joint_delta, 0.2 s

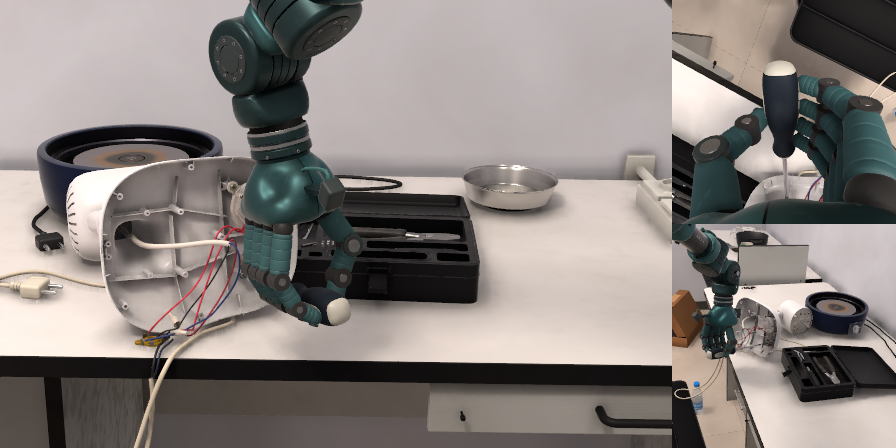R joints -50 43 92 8 57 -74, 403 416 95, -9 -21 -97, -48 86 -15, 24, tips 0 -23 145, 35 18 146, 12 19 146, -12 18 146, -35 16 146. Camera -571 403 510, 94 -1 -33, 0 -100 2

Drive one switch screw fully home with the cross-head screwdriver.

R557485526360460562485t500527489i500488496m500487496r500489496l500490497
